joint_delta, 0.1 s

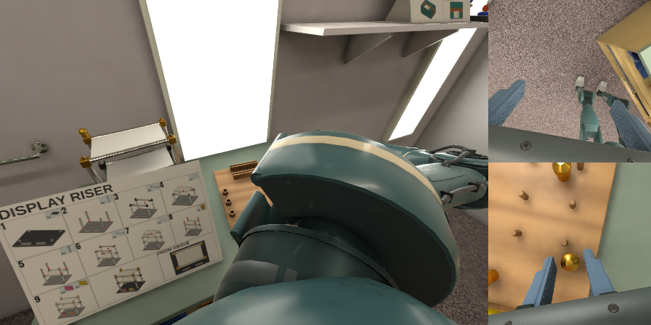R joints 104 137 -120 74 -80 52 -45, 34 -731 38, 32 -14 -94, -38 -92 0, 36. L joints 119 68 -107 107 -77 97 -142, 415 339 300, 0 0 -100, 0 -100 0, 110. Torso joints 484. Base. Head -64 38. Camera 67 -78 574, 34 -70 -62, -90 -44 0

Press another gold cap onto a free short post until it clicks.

R509497487493499493497500 B500500500
